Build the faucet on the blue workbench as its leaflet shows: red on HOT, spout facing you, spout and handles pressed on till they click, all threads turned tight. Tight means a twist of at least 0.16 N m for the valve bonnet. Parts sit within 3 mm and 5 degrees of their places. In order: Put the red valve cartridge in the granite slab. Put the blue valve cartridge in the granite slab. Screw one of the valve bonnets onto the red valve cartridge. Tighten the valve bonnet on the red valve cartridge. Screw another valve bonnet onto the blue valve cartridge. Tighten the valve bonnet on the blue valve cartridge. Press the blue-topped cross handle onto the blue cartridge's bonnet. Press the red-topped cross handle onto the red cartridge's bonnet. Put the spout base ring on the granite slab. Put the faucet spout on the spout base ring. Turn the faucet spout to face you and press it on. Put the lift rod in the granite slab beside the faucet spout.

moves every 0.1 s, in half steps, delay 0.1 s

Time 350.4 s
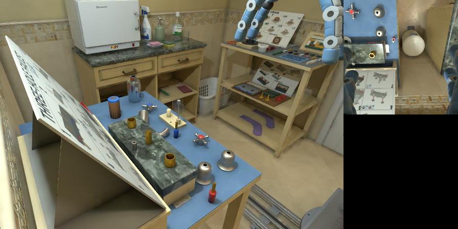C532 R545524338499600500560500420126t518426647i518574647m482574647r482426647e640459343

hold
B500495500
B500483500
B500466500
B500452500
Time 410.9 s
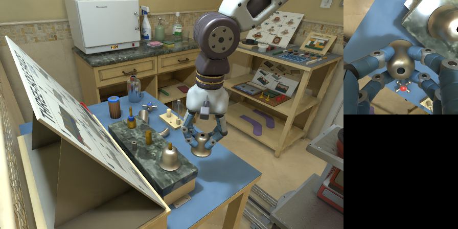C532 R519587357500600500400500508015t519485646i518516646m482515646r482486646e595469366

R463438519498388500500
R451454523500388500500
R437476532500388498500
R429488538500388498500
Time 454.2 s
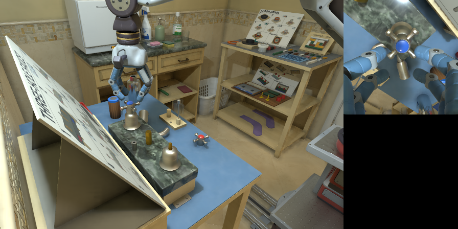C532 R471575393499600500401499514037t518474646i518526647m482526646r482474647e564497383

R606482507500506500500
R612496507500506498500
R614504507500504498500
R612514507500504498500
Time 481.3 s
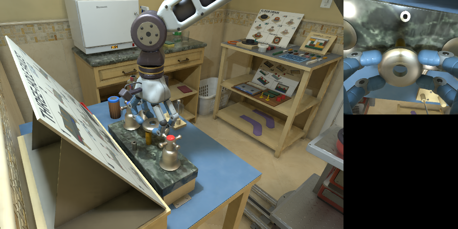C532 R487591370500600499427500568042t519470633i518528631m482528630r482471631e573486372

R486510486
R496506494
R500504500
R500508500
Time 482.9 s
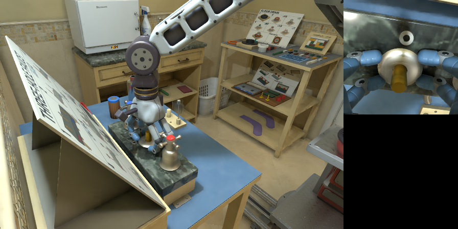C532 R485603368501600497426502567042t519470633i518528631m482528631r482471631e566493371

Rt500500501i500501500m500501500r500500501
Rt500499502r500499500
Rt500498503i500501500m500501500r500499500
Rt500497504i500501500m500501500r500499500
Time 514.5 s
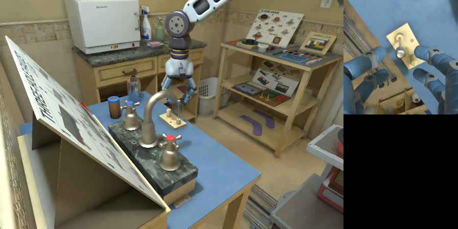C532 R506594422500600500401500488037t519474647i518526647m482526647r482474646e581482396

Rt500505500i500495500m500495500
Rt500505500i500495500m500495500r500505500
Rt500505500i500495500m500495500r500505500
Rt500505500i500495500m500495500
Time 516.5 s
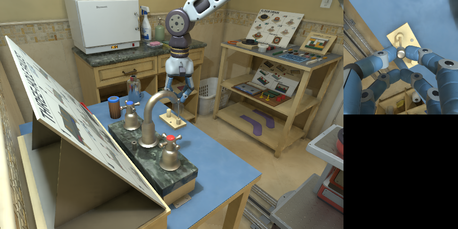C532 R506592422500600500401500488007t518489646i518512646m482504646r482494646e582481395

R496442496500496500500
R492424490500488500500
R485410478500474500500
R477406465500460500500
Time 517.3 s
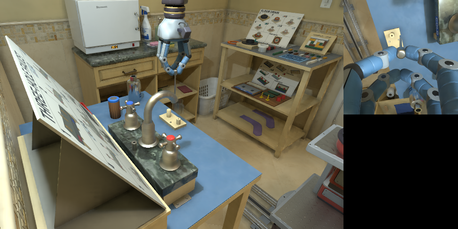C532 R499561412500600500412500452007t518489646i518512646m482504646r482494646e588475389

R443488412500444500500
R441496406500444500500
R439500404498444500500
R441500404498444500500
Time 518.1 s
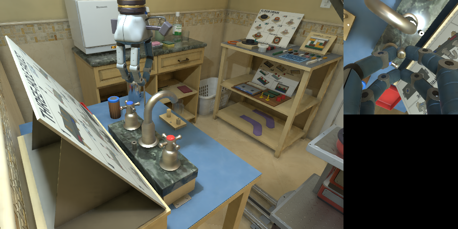C532 R476557374501600499474499403007t518489646i518512646m482504646r482494646e570488374

R466554445498454502500
R477552463500464502500
R485538478500476500500
R494518490
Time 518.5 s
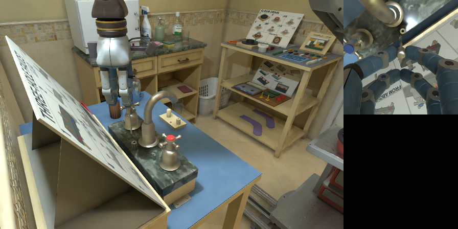C532 R469567362500600499508499400007t518489646i518512646m482504646r482494646e563497368

hold
hold
hold
R512506502
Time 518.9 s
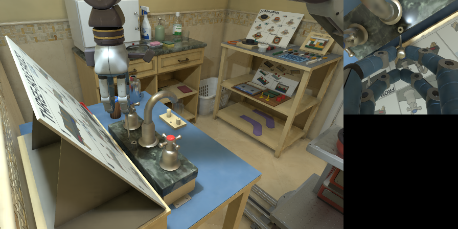C532 R468569360501600499512499401007t518489646i518512646m482504646r482494646e562499367

R520512501
R518510501
hold
hold
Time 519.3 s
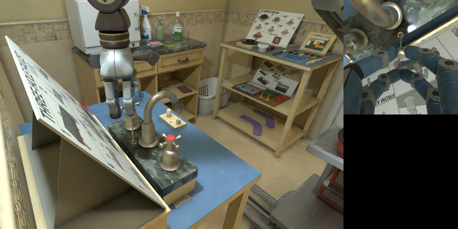C532 R471571361501600499512499401007t518489646i518512646m482504646r482494646e564496367

hold
R500502500
R498504500
R498508500
R500510500
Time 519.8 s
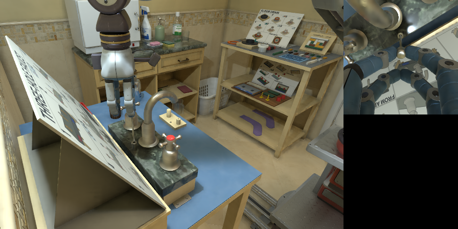C532 R471571361501600499512499401007t518489646i518512646m482504646r482494646e564496367

R500508500
hold
hold
hold
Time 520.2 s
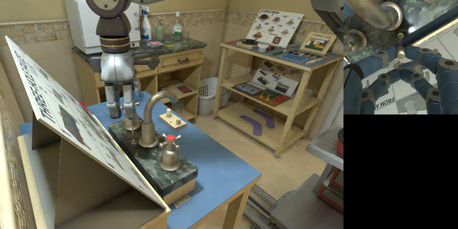C532 R471573361501600499512499401007t518489646i518512646m482504646r482494646e564496367

R500506500
R502512500
R504518500500500502500
R506518500500500504500
R504516500
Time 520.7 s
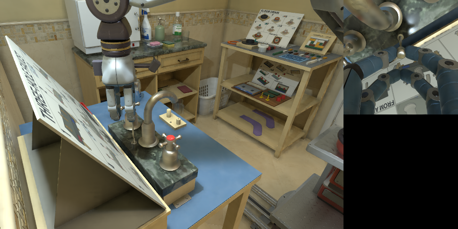C532 R471575361500600499512499401007t518489646i518512646m482504646r482494646e564496367

R500512500
hold
R500502500
hold
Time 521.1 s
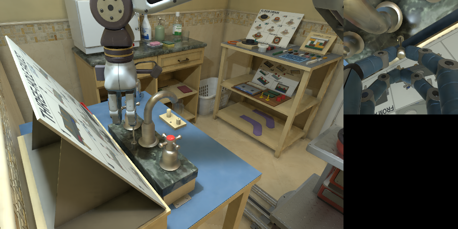C532 R472578361499600499512499401007t518489646i518512646m482504646r482494646e565495367

hold
R500500500t500510496i499485494m500486493r500513494
R500502500t500508497i499488496m500489495r500510496
Rt500507497i499491496m500491496r500508496
Rt500506498i499492497m500493497r500506497
Rt500505498i499494498m500494498r500505498
Rt500504498i499494498m500495498r500505498
Rt500503499i500496499m500496499r500504499
Rt500501499i500498499m500498499r500501499
Rt500500501i500500499m500500499r500500499
Rt500499500i500501500r500499500
Rm500501500
Rt500499499i500501500m500501500r500499500
Rt500497500i500503500m500503500r500497500
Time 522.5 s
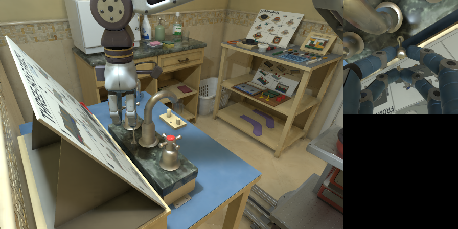C532 R472578361499600499512499401012t518487647i518515647m482506646r482491647e565495367

Rt500494500i500506500m500509500r500492500
Rt500491500i500509500m500515500r500489500
Rt500491500i500509500m500515500r500489500
Rt500495500i500506500r500492500
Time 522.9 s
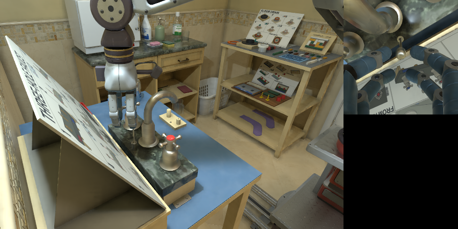C532 R472578361499600499512499401027t518479647i518522647m482517646r482482646e565495367

Ri500502500
R500496500i500499500
R502472500
R504442500
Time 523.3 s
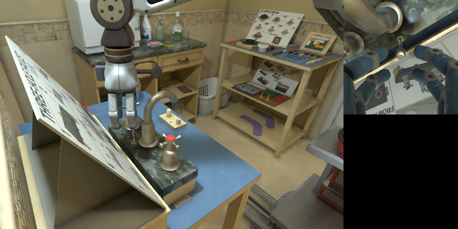C532 R472577361499600499512499401033t518476647i518525647m482524646r482476646e565495367

R512412500i500499500
R520398499
R526388499
R530394497
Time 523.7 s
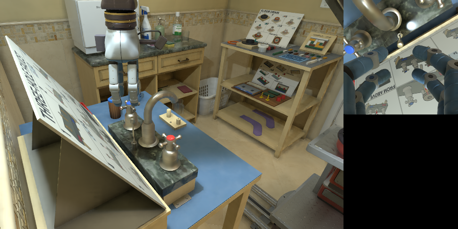C532 R475559361499600499512499401032t518476647i518524646m482524646r482476646e569490368

R550406497
R572424496
R594452493
R606482491502500498500
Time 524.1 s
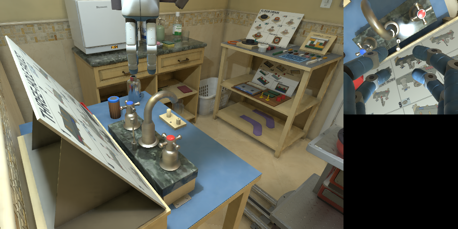C532 R487541360498600499512499401032t518476647i518524646m482524646r482476646e579480368

R616496491
R616500493
R616498493
R614500493
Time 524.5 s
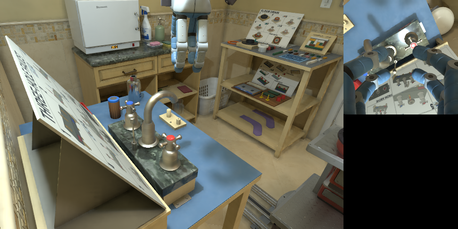C532 R510540358499600500512500401032t518476647i518524646m482524646r482476646e601466368

R614498493
R608500493
R592500493
R572500494
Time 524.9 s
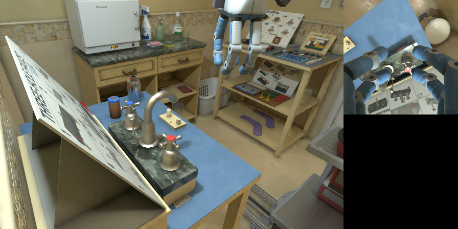C532 R533540357499600500512500401032t518476647i518524646m482524646r482476646e623458369

R540498497
hold
R500500500
R500500500500500498500
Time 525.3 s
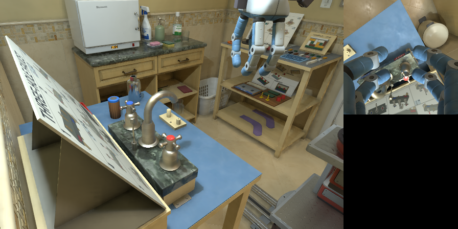C532 R540540357499600500512500401032t518476647i518524646m482524646r482476646e632456370

hold
hold
hold
hold
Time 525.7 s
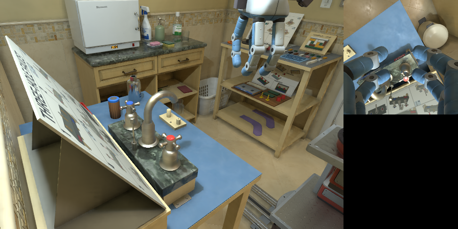C532 R540540357500600500512500401032t518476647i518524646m482524646r482476646e631456370

hold
hold
hold
hold
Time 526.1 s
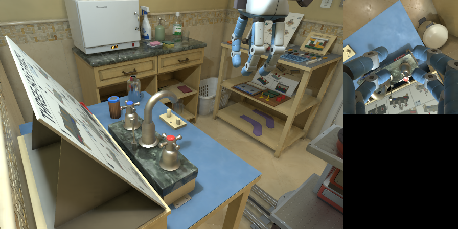C532 R540540357500600500512500401032t518476647i518524646m482524646r482476646e631456370

hold
hold
hold
hold
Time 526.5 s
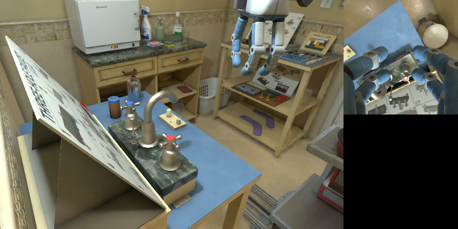C532 R540540357500600500512500401032t518476647i518524646m482524646r482476646e631456370

done
